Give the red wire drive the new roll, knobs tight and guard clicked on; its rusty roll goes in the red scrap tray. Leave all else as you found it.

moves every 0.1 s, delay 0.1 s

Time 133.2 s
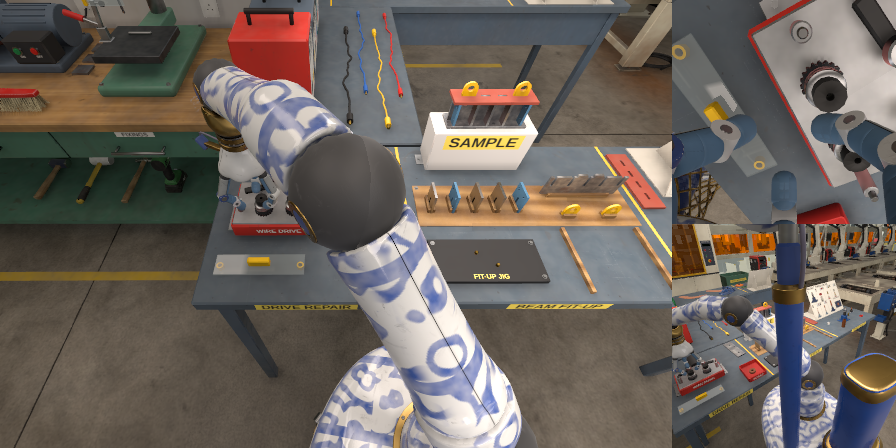C554 R456627363500600500579500561041t500471646i525514647m475515646e501549299

R502501462500464500500
R502504465499464499500
R501511473499465499500
R501520484499466500500
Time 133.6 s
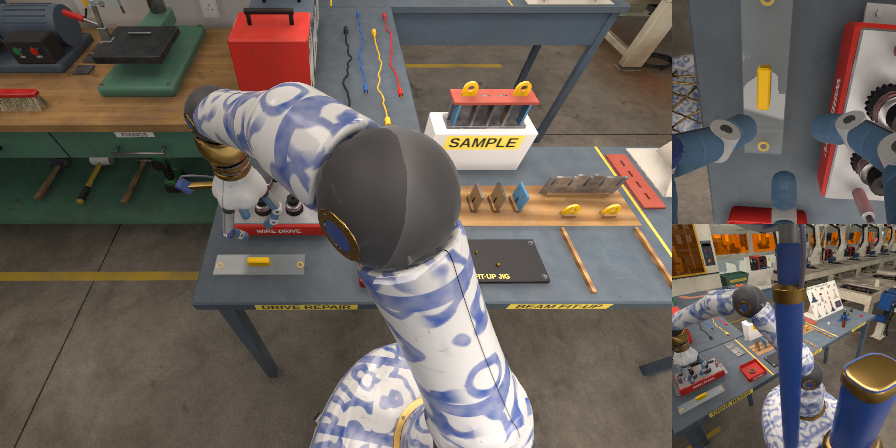C554 R457630346500600500531500595041t500471646i525514647m475515646e509540289

R501526493499471500500
R500527499500480500500
R500524500500489500500
R501519500
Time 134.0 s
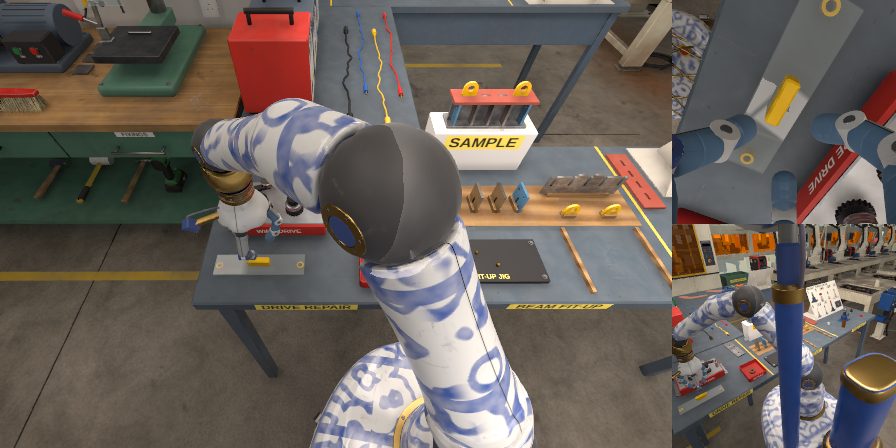C554 R457639345500600500501500600041t500471646i525514647m475515646e508541291

R501513500500499500500
R500506500
hold
hold
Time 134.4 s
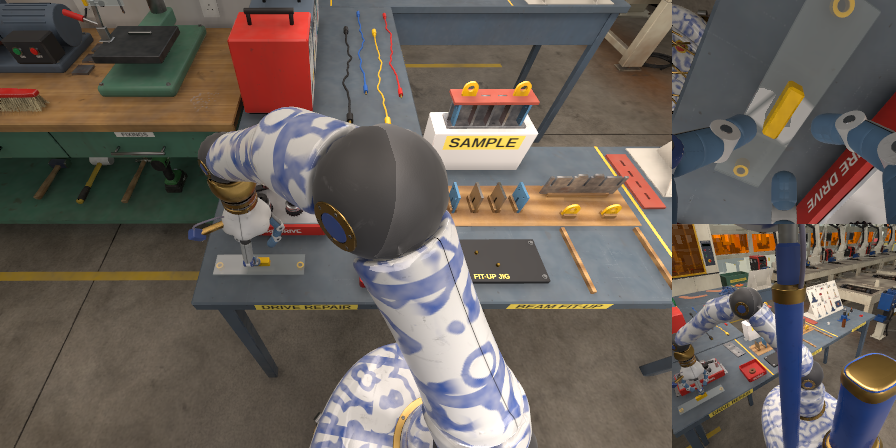C554 R458644345500600500499500600041t500471646i525514647m475515646e507542293

hold
R498507500
R496514500
R496518500
R498517500
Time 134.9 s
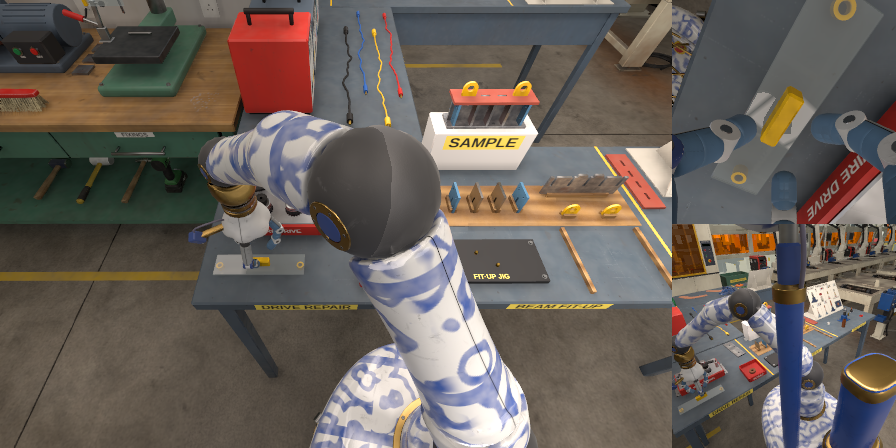C554 R457648345500600500499500600041t500471646i525514647m475515646e505544295

R499516500
R500513500
R500507500
R500502500
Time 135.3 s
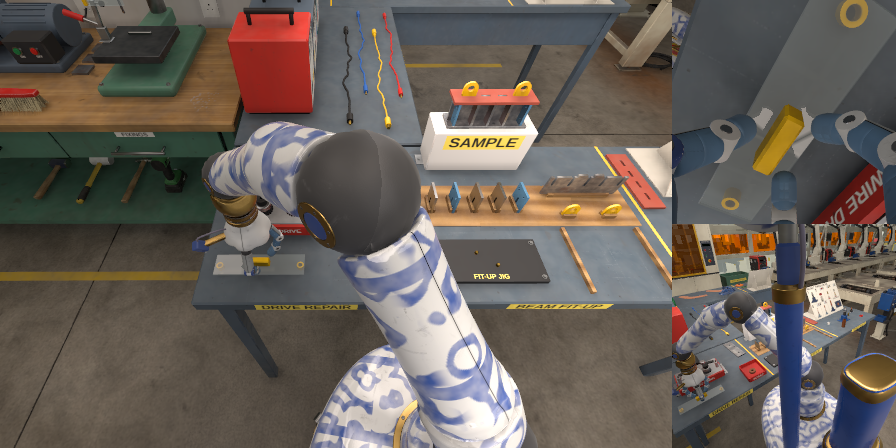C554 R456654345500600500499500600041t500471646i525514647m475515646e503546296

hold
hold
Rt500504500i495497500m504497500
Rt500510500i490494499m509495500
Rt500511500i489494499m510494500
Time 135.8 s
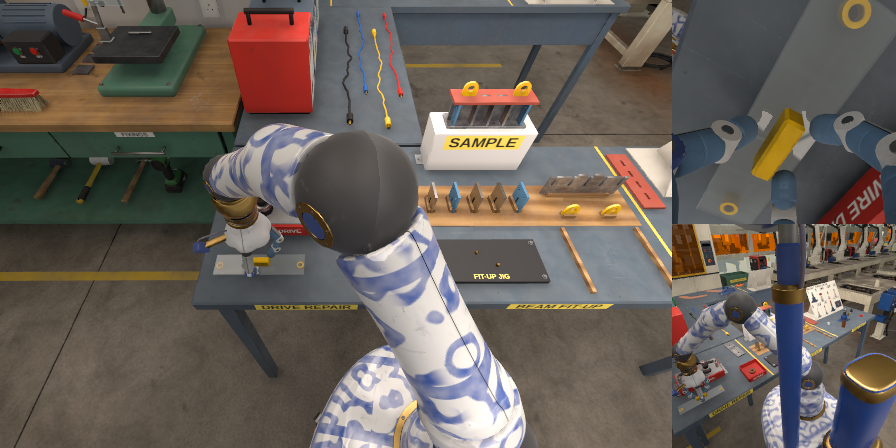C554 R456654345500600500499500600037t500474646i523513647m477513647e503546297

Rt500511500i490495500m510494500
Rt500503499i495497498m505497498
Rt500511494i485491491m515492491
Rt500520488i476484481m524485482
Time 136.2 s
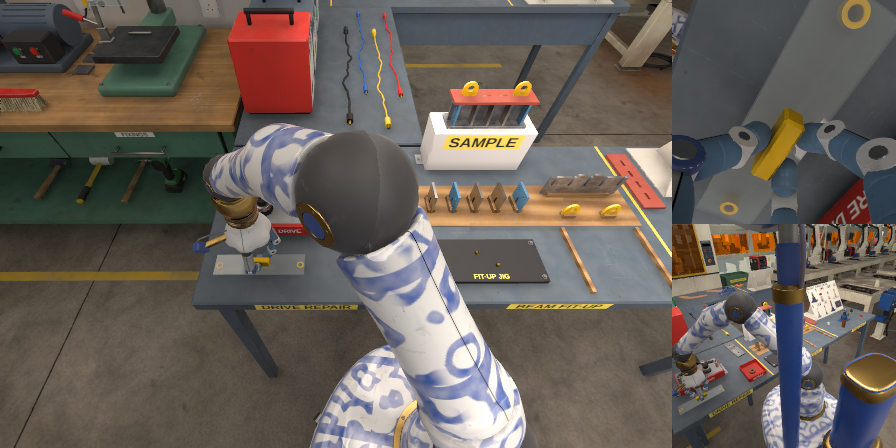C554 R456654345500600500499500600015t500482646i512508645m488508645e503546296

Rt500524485i475483479m525484480
R500495500t500525486i478483482m521484483
R500487500t500524486i479484482
R500477500
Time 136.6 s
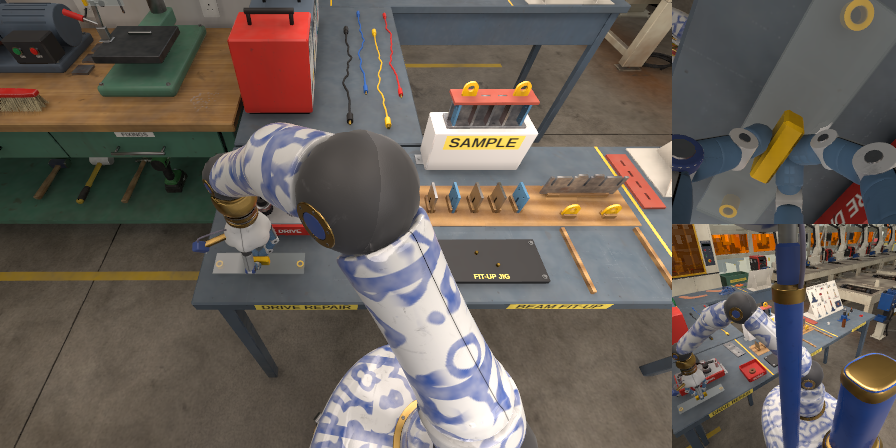C554 R456652345500600500499500600007t500483645i505508643m494508642e504546296

R501468500m520484483
R501461500
R500456500
R501455505
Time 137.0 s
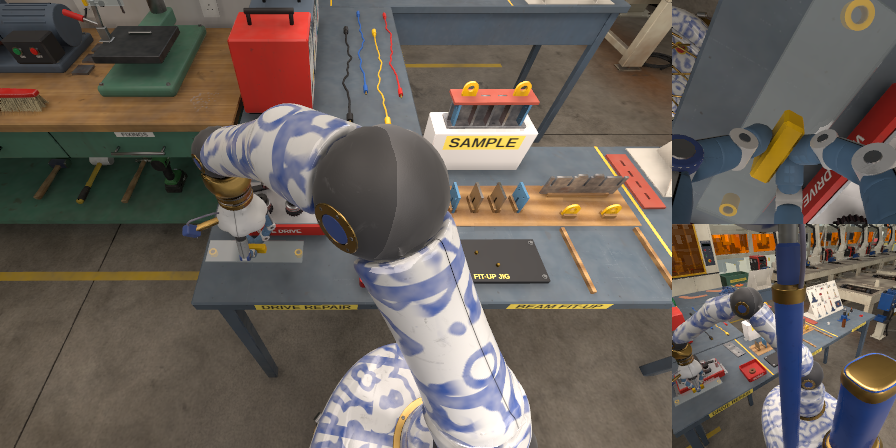C554 R456636345500600500499500600007t500483645i505508643m494508642e508541291

R503456513
R507465525
R510479537
R512491546
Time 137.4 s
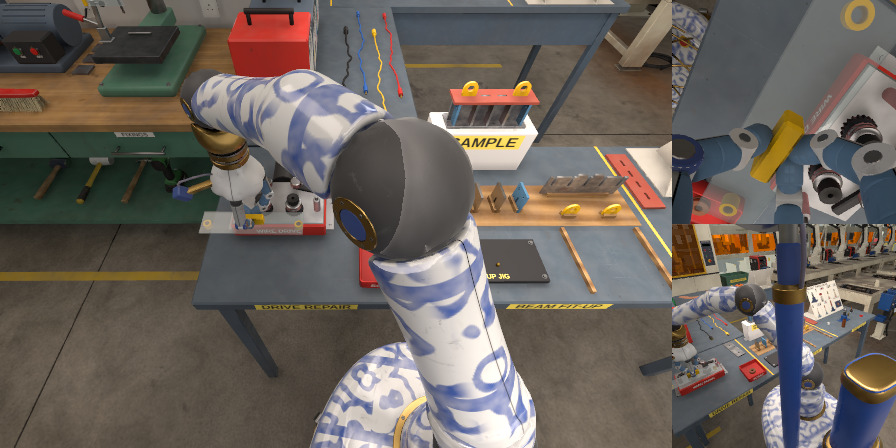C554 R458622352500600500499500600007t500483645i505508643m494508642e510540292

R513497549
R513501546
R511504540
R508508528
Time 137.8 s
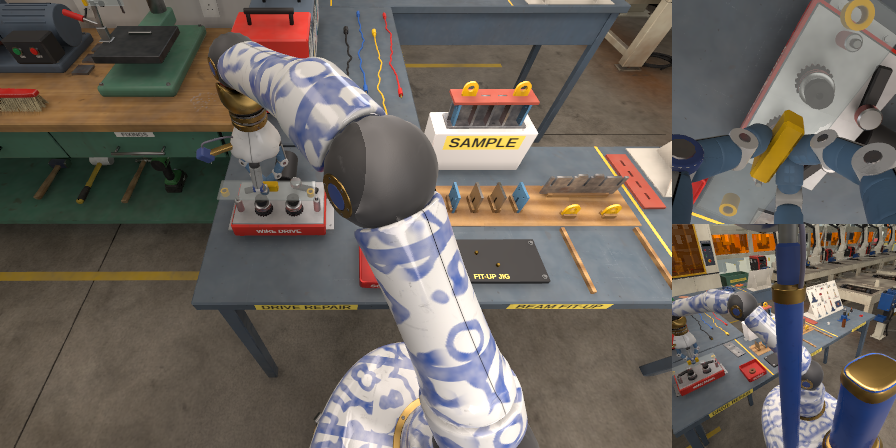C554 R463621372500600499499501600007t500483645i505508643m494508642e508548304

R504513515
R501511505
R500506501
hold
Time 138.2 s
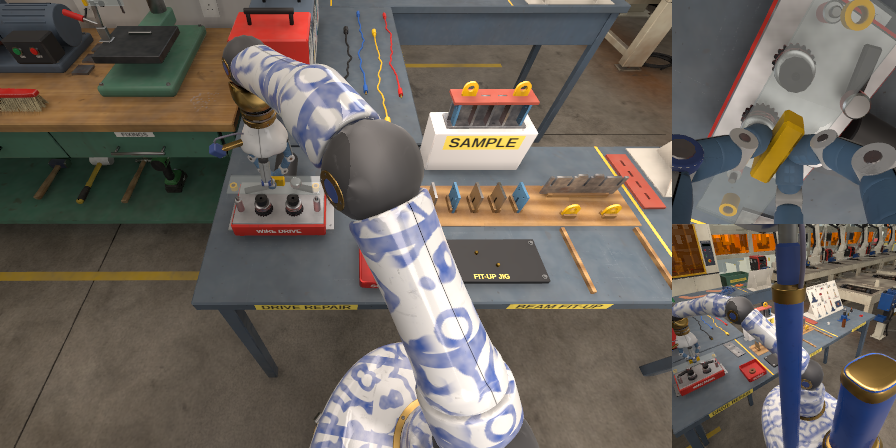C554 R465626378500600500499500600007t500483645i506508643m494508642e508553310

R500499500500500501500
R500499500
hold
R500501499i479483481
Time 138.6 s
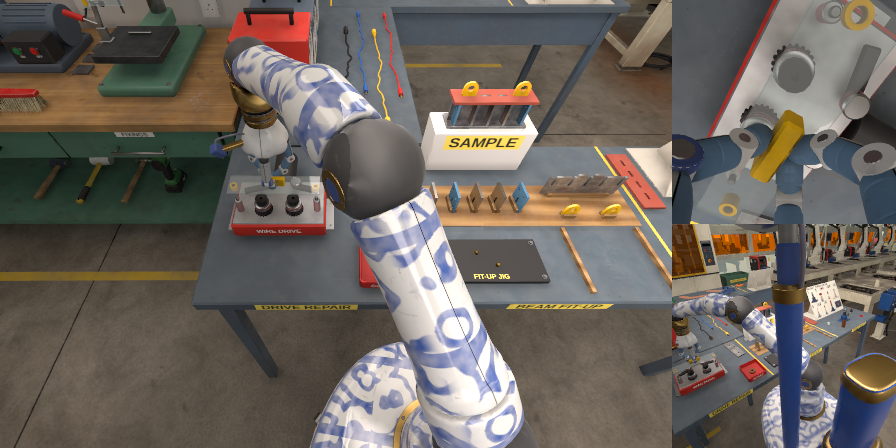C554 R465626378499600500499500600007t500483645i505508643m494508642e508553310

R500503498499500499500
R500504498
R500505499499499499500
R500504498498499500500
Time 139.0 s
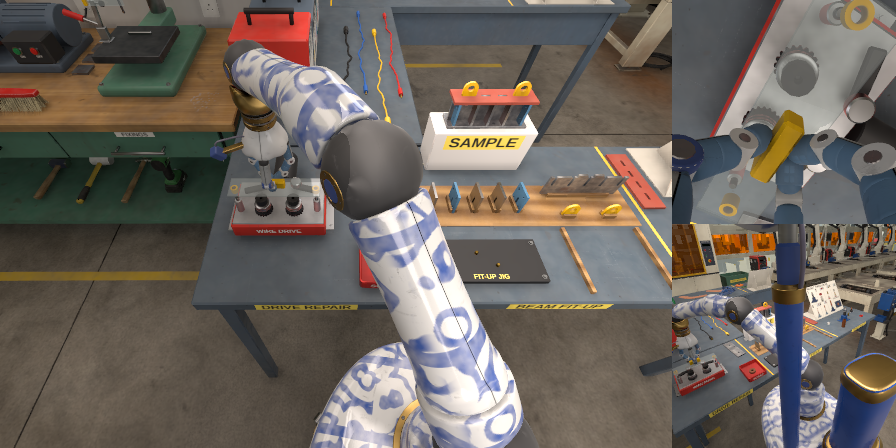C554 R465628377501600499499501600007t500483645i505508643m494508642e507554310

R500504498498500500500
R500504499
R500505499
R500505499
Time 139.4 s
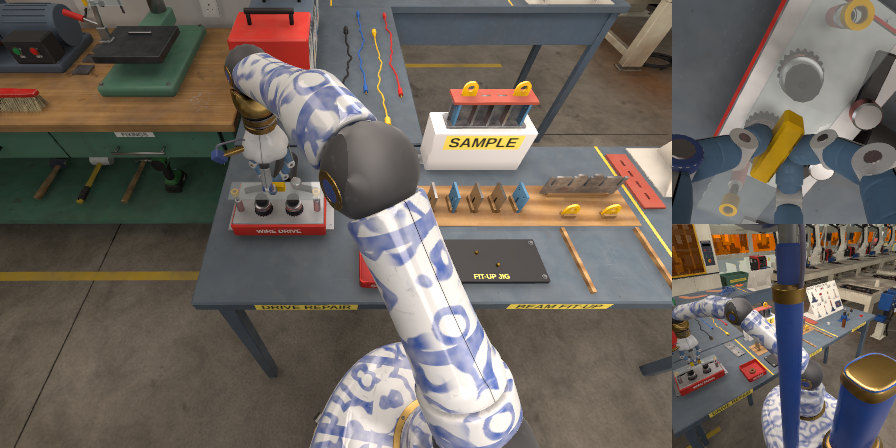C554 R465629377501600497499503600007t500483645i505508643m494508642e507555311

R500504500
R500504500
R500504500
R500504500i479484482
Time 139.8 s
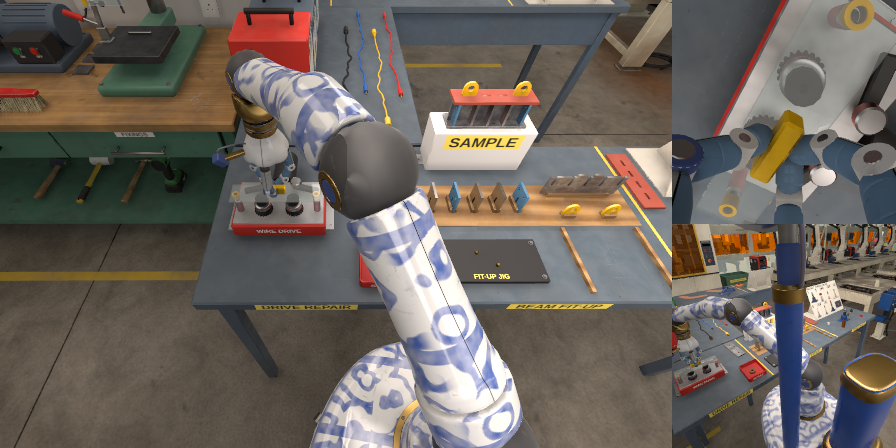C554 R465632377501600497499503600007t500483645i505508642m494508642e507555311

R500503500
R500503500
R500503500
R500504500
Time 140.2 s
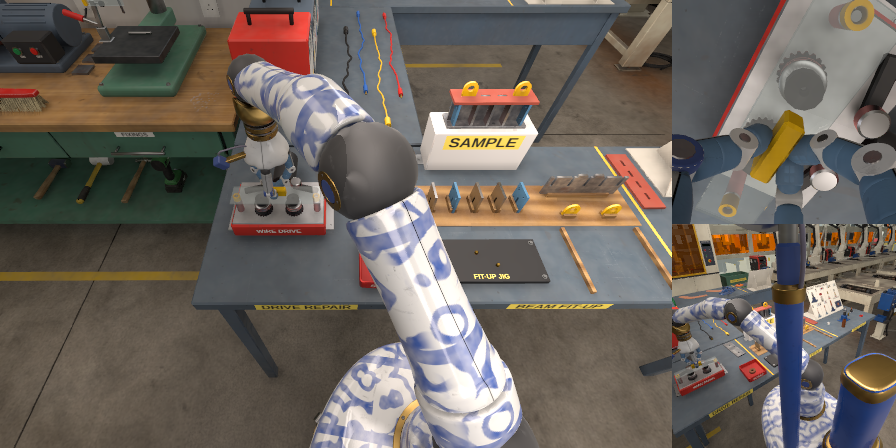C554 R465633377501600497499503600007t500484645i505508643m494508642e507555311

R500505500
Rt500523487
R500500500
hold
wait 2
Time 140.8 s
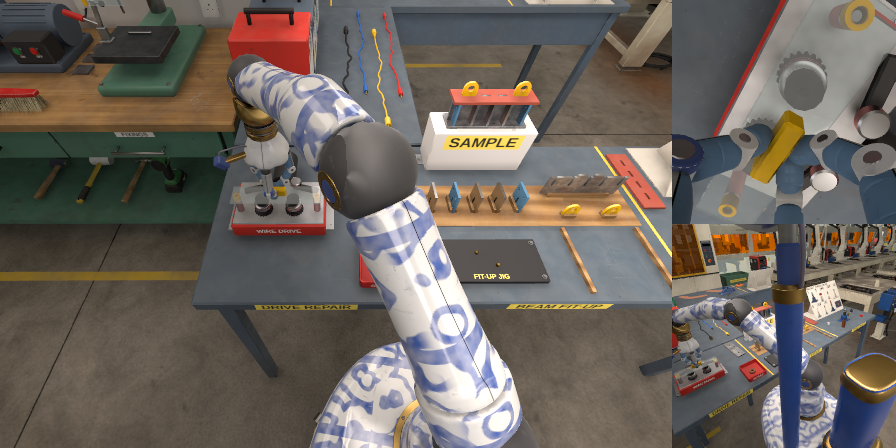C554 R465633377501600497499503600007t500484645i505508642m494508642e507555311

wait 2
R500502500
R500504500
R500506500
R500508500
R500510500
R500512500
R500513500
R500514500t500523487
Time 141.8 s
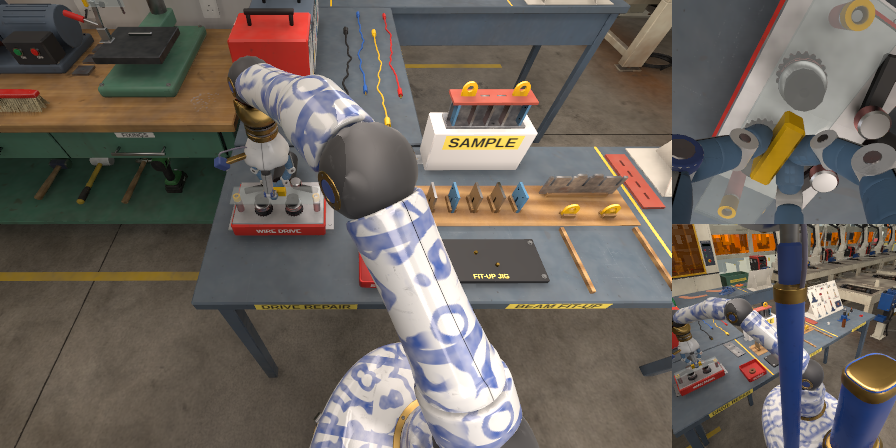C554 R464634377500600497499503600007t500484645i505508642m495508642e507556312

R500514500499500499500
R500513500
R500509500
R500505500
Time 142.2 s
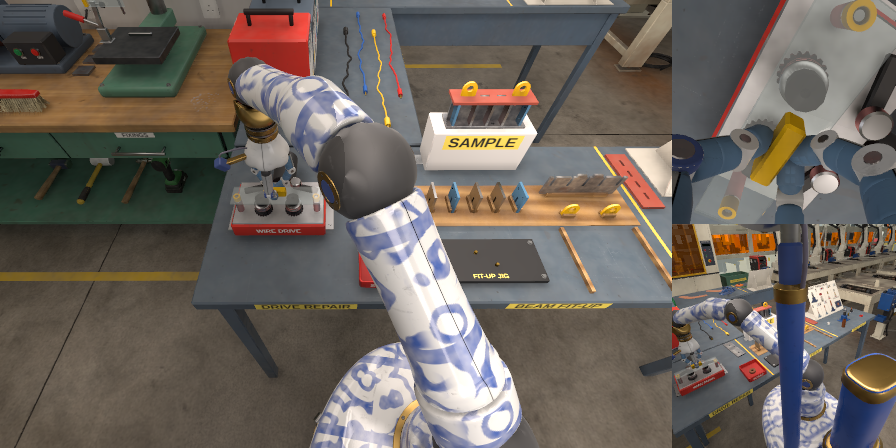C554 R464634377501600497499503600007t500484644i505508642m495508642e506556312

R500501500
R500497500
R500497500
hold
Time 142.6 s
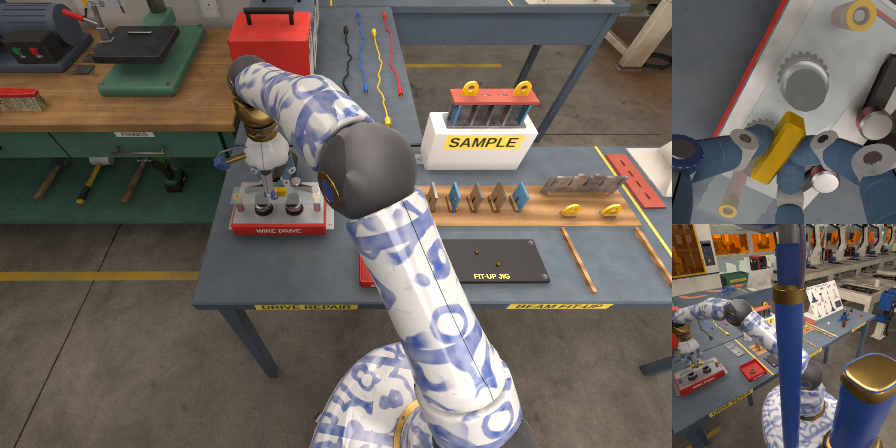C554 R465633377501600496499504600007t500484645i505508643m495508642e507556311

hold
R500499500t500512494i489491492m511491492
R500500500t500500499i499500500m501500500
Rt500499500i501500500m499500500
Rt500499500i501501500m499501500
R500499500t500499500i501501500m499501500
R500498500t500498500i502501500m498501500
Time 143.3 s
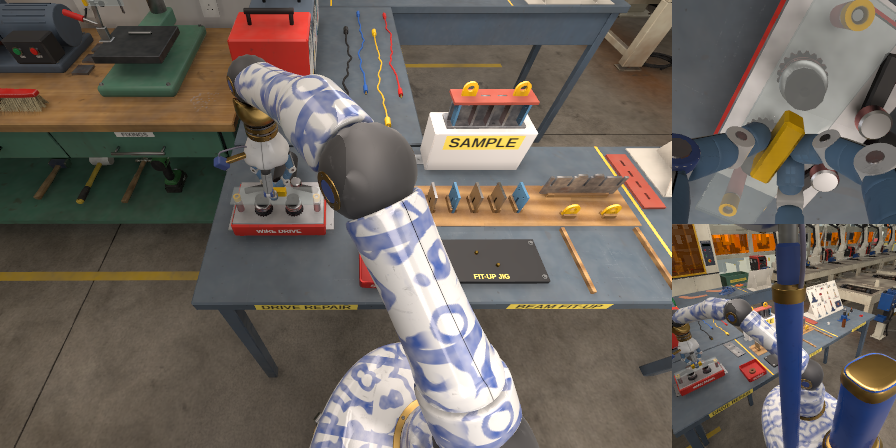C554 R465633377501600497499504600012t500481645i507510644m493510643e507556311

R500491500t500490500i512504501m489504501
R500482499501500500500t500489501i515504502m486504502
R500473499t500493501i513504503m487504503
R500469499502500501500i508502502m491502502
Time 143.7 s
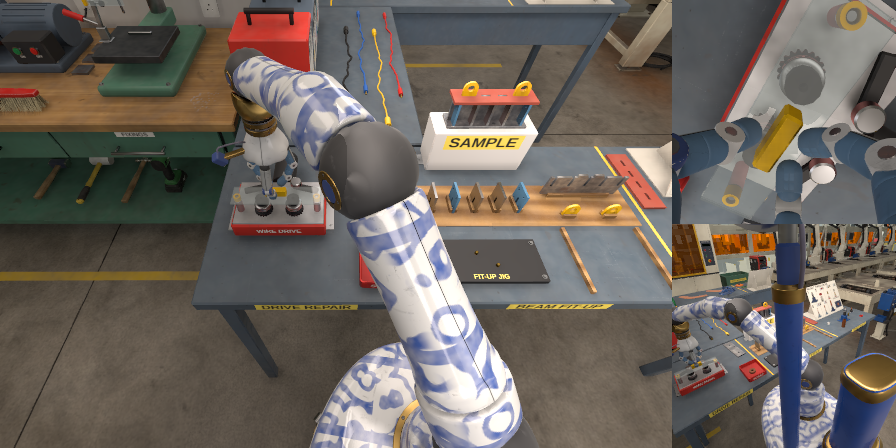C554 R465628377501600497499503600032t500472646i518513645m482513645e507554310

R501468499508500505500i505501501
R503470496514500509500
R505474493520500512500
R504479493523500514500
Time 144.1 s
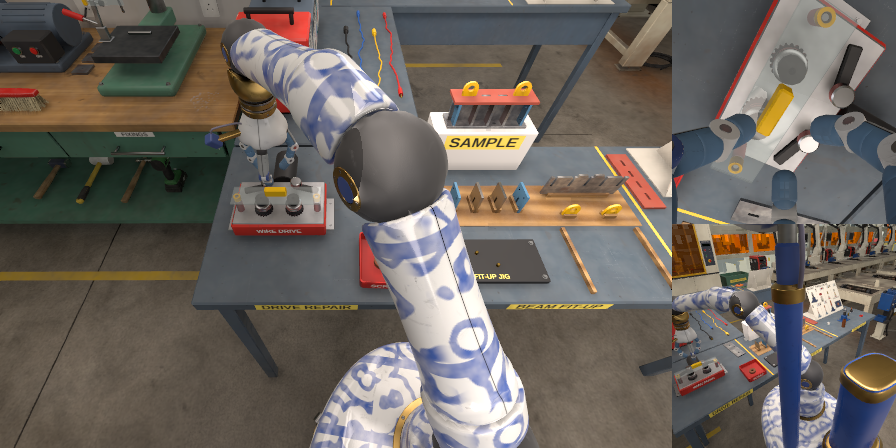C554 R465615376492599512499488599041t500471646i525514646m476514646e515541298

R504481494524500515500
R505482494524500515500
R505484494522500513500
R503486495519500511500
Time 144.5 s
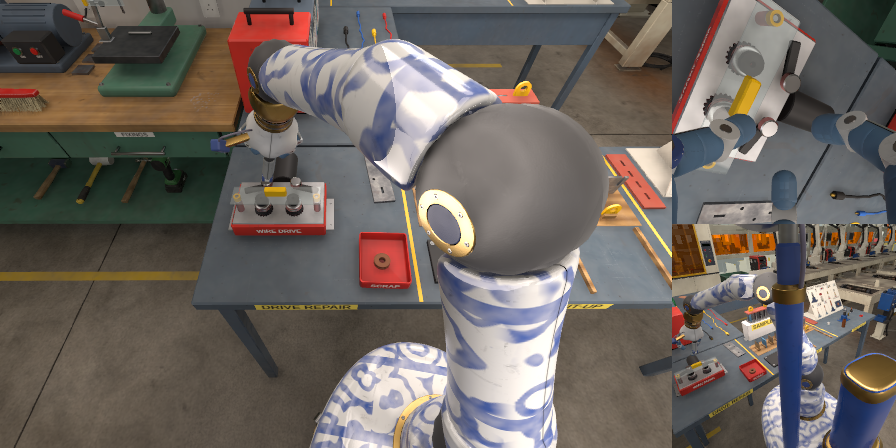C554 R466608375474588541504459591041t500471646i525515647m476514646e525532283

R502490497514500509500
R502494498510500507500
R501497499
hold
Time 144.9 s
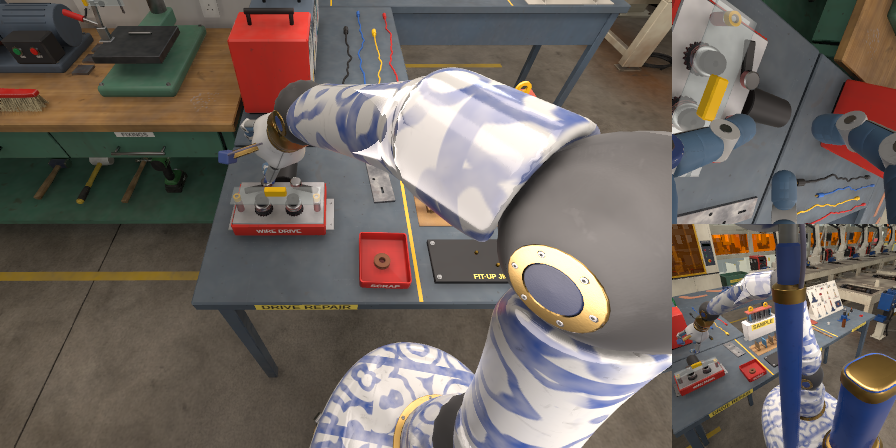C554 R467603373463572558511441580041t500471646i525515647m476514646e531529273

R500500501500500500500
hold
R500500500
hold
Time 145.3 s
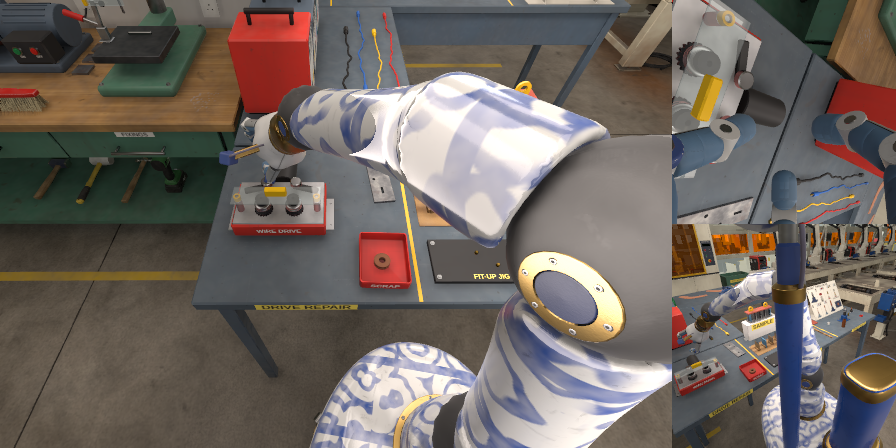C554 R467603374462571559512440579041t500471646i525515647m476514646e531529273

hold
hold
hold
hold
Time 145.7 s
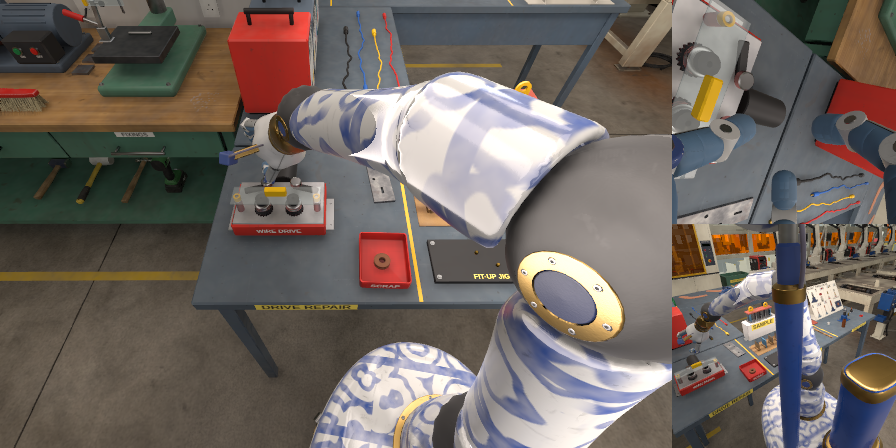C554 R467603374462571559512440579041t500471646i525515647m476514646e531529273

hold
hold
hold
hold
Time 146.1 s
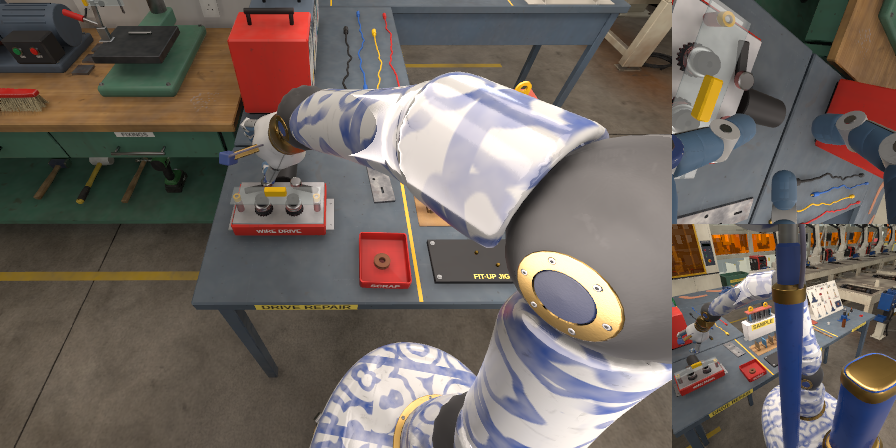C554 R467603374462571559512440579041t500471646i525515647m476514646e531529273

done
